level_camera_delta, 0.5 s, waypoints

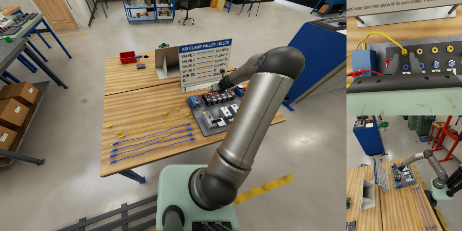R 302 603 651, -15 85 50, 96 0 28, 24. Base. Head 0 55. Camera 712, 0 82 58, 100 0 0

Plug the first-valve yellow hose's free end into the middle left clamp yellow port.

R479421479472523495500 B500500500
